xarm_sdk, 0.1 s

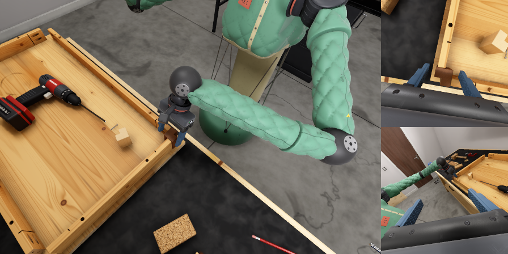R 565 -336 369, 29 89 -36, 91 -38 -18, 110. L 804 131 86, 36 0 -93, 0 -100 0, 72. Camera 1017 389 689, -40 -32 -86, -67 74 3
right.set_servo_cartesian([565.2, -335.9, 368.8, -152.6, -66.3, 42.2])
right.set_gripper_position(850)
left.set_servo_cartesian([804.3, 131.0, 86.0, -180.0, -20.8, -0.2])
left.set_gripper_position(556)

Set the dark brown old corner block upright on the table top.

right.set_servo_cartesian([565.2, -336.0, 368.8, -152.6, -66.3, 42.3])
left.set_servo_cartesian([813.3, 130.6, 61.4, -180.1, -21.1, 0.0])
